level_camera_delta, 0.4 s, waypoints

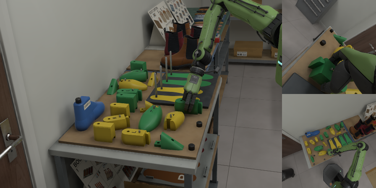R 171 702 1417, -24 97 9, -33 0 -94, 50, tips 15 14 124, 24 79 125, 6 79 125, -10 40 60. Base. Camera 746, -3 41 91, 100 7 0

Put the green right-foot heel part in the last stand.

R499488501500500500486t505548483i498474494m499475492r500501497 B500500500
